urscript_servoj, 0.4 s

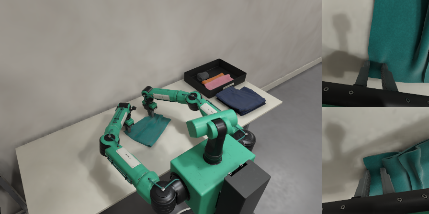R joints 92 6 -113 35 -69 83 -78, 794 -136 866, -8 -2 -100, -97 -24 8, 22. L joints 91 12 -103 54 98 -80 -39, 757 86 866, 0 1 -100, -99 -17 0, 25. Torso joints 574. Base. Camera -321 503 2039, 63 -42 -65, -57 -82 -3
servoj([1.6064, 0.1127, -1.9685, 0.6095, -1.2067, 1.4504, -1.3631]) # right
rq_move(204) # right
servoj([1.5910, 0.2043, -1.8018, 0.9475, 1.7101, -1.3980, -0.6727]) # left
rq_move(198) # left
set_torso([0.574])
set_base([0.000, 0.000, 0.0000])

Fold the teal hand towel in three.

servoj([1.6085, 0.1337, -1.9716, 0.6556, -1.2111, 1.4332, -1.3404]) # right
rq_move(222) # right
servoj([1.5906, 0.2132, -1.8017, 0.9703, 1.7064, -1.3947, -0.6592]) # left
rq_move(218) # left
set_base([0.000, 0.000, -0.0005])
